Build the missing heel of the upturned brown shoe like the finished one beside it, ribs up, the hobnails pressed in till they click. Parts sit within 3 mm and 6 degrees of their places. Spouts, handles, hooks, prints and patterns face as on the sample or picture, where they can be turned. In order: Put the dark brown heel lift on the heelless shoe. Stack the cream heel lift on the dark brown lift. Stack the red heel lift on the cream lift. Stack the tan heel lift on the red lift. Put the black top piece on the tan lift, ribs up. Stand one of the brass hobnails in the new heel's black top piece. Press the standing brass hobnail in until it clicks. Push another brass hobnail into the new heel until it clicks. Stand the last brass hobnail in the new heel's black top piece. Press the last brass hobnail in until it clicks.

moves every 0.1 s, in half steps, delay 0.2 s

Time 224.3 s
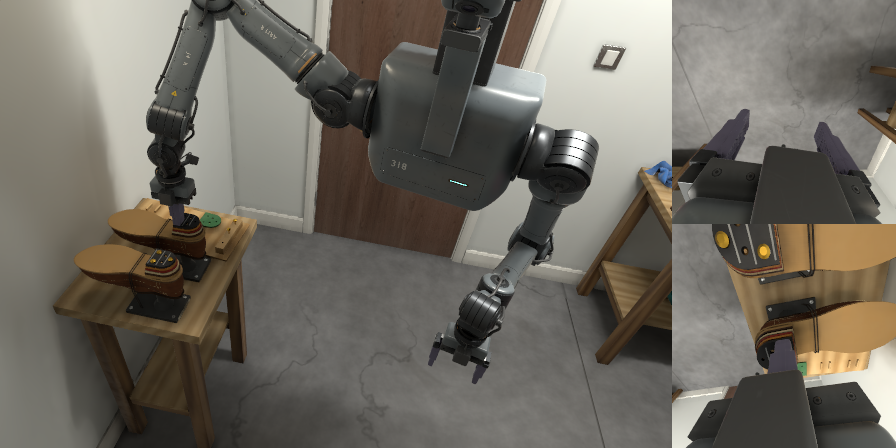C541 R416708478500600500402500518000e443575512 L590740399500600500408500540094e645698470

R532502547
R547514565
R552522575e516488517
R551532574e506498513
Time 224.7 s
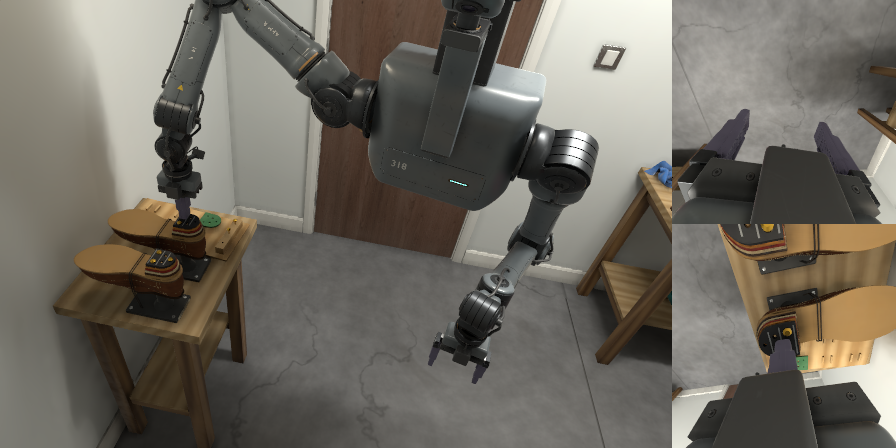C541 R423708488500600500402500518004e446571516 L590740399500600500408500540094e645698470

R547544571
R538558560
R531570550
R524576544
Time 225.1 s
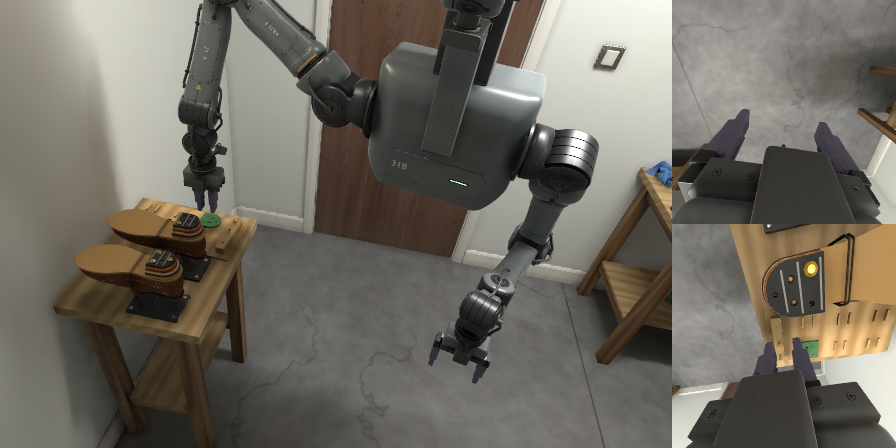C541 R432715502500600500402500518025e445574519 L590740399500600500408500540094e645698470

R520576539
R517564534
R514548527
R507530516
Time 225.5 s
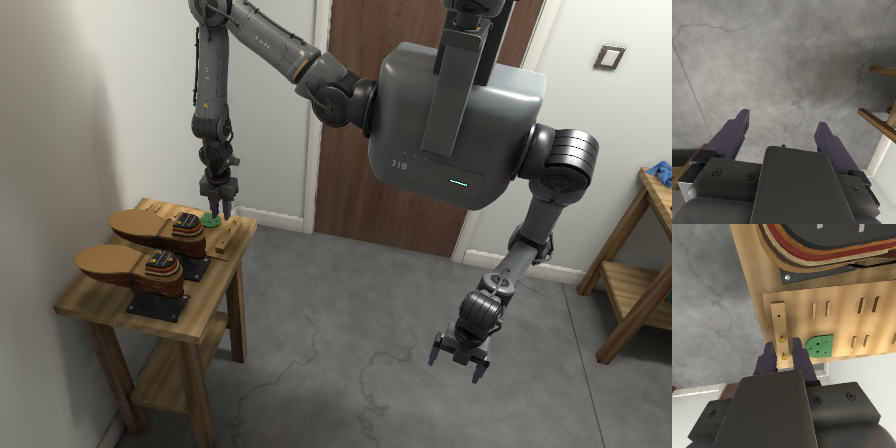C541 R438733512500600500402500518025e439588522 L590740399500600500408500540094e645698470

R504518509
R502508504
R501504502
hold
